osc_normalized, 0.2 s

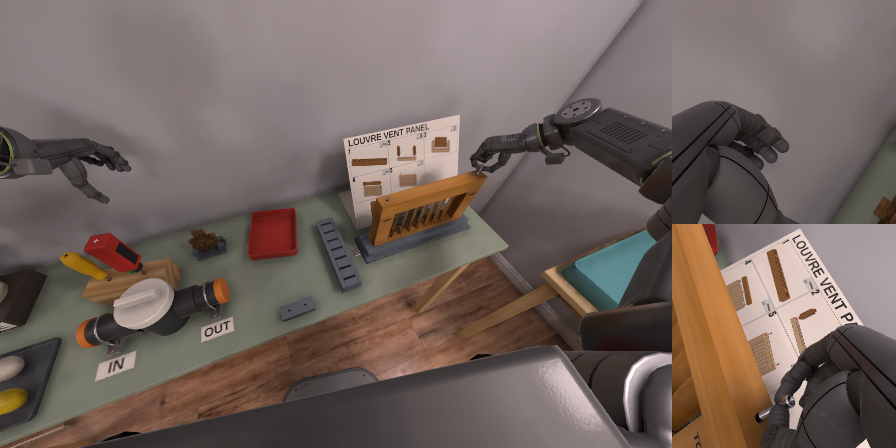R 553 -492 1034, 11 8 -99, 64 76 14, 0, tips 15 30 90, 17 44 92, 6 37 60, -8 34 53, -18 33 48. L 514 340 1151, 14 -3 -99, -97 17 -14, 63, tips 13 -2 104, 18 -77 105, 4 -77 105, -11 -77 102, -23 -76 91. Base. Head -10 52. Camera 127 -14 1432, 61 -11 -79, -18 -98 0

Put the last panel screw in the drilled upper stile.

[0.000, -0.002, -0.021, 0.000, 0.000, 0.000, 1.00, 0.000, 0.000, 0.000, 0.000, 0.000, 0.000, 0.000, 0.000, 0.000, 0.000, 0.000, 0.000, 0.000, 0.000, 0.000, 0.000, 0.000, 0.000, 0.000, 0.000, 0.000, -0.55, 0.000, 0.000, 0.000, 0.000, 0.000, 0.000, 0.000, 0.000, 0.000, 0.000, 0.000, 0.000, 0.000, 0.000, 0.000, 0.000, 0.000, 0.000, 0.000, 0.000]
